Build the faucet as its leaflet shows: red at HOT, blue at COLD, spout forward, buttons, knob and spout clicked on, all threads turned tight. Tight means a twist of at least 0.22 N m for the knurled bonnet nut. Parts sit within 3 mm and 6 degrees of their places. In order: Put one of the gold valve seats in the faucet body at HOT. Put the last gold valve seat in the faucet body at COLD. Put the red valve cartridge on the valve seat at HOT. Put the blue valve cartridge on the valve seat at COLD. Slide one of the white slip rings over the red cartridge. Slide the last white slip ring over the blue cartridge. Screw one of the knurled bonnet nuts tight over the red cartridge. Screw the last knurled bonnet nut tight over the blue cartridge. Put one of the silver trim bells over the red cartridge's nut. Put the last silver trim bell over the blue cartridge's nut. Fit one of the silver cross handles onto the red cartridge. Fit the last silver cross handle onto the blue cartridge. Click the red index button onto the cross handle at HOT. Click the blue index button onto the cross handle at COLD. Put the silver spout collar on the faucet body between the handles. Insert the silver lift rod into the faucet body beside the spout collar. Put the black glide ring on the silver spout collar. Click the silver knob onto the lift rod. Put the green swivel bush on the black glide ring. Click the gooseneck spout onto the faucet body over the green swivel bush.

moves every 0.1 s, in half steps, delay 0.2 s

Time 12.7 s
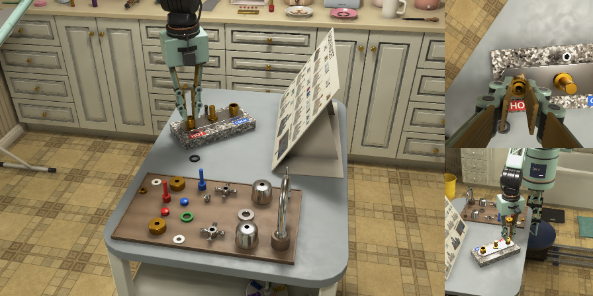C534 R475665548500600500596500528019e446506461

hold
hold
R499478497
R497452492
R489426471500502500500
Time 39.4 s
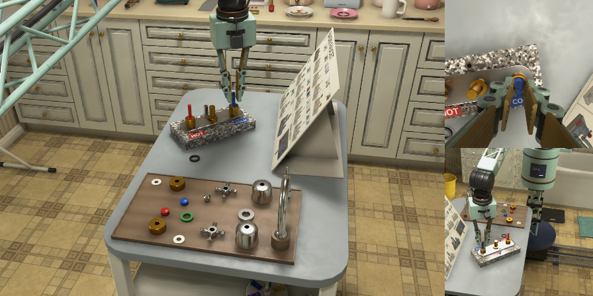C534 R508660565500600501598500519020e464532464

hold
R500476500
R500448500
R498416495
R492406488
R478412466497496501500
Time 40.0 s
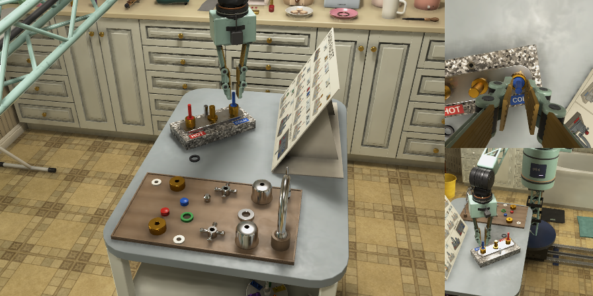C534 R508653565500600501598499519020e463526463

R460430443497492501504
R448466425497490501500
R440496412497490501506
R437524409497490501500
R438536412496490500500
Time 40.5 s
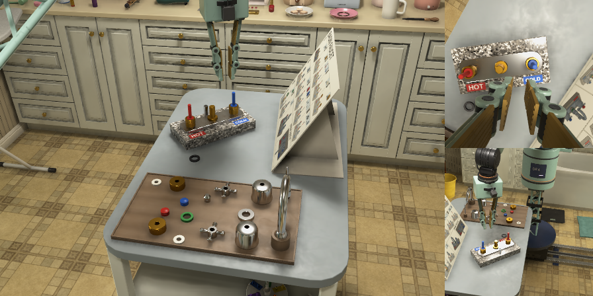C534 R500637553501600502597499524026e456498453

R438540412495490502500
R440542412495490502504
R441542411497490503500
R440542412497490503500
R442544413495490502500
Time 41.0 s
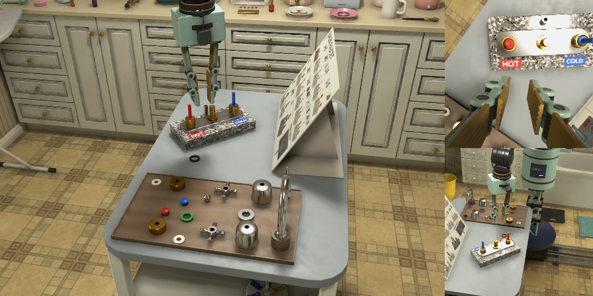C534 R484647530501600502595498533030e449483446

R440542412495490502504
R439542414497490503500
R440542412497488503500
R442542413495490502500
R443542416496490500500
